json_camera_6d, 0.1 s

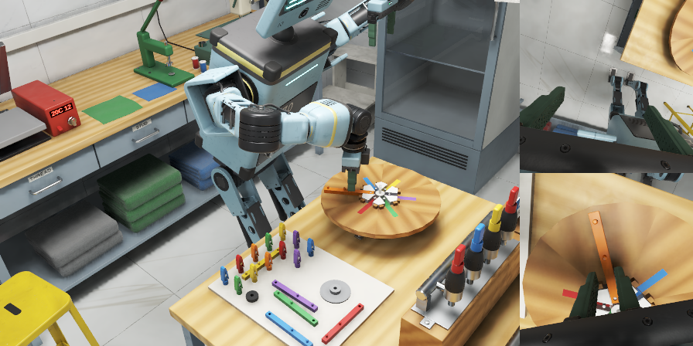R 264 30 1531, 8 83 56, 26 -56 79, 24. L 384 -433 1692, 8 83 56, -61 48 -62, 110. Base. Camera 1023, -8 -82 -56
{"right": {"position": [0.264, 0.030, 1.531], "rotation": [-0.964, -0.083, 0.254, 0.256, -0.557, 0.790], "gripper": 0.024}, "left": {"position": [0.384, -0.433, 1.692], "rotation": [0.785, 0.291, -0.547, -0.614, 0.484, -0.623], "gripper": 0.110}, "base": [0.000, 0.000, 0.000]}

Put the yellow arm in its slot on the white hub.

{"right": {"position": [0.241, 0.024, 1.509], "rotation": [-0.948, -0.115, 0.298, 0.310, -0.552, 0.774], "gripper": 0.024}, "left": {"position": [0.384, -0.433, 1.692], "rotation": [0.785, 0.290, -0.547, -0.614, 0.485, -0.623], "gripper": 0.110}, "base": [0.000, 0.000, 0.000]}
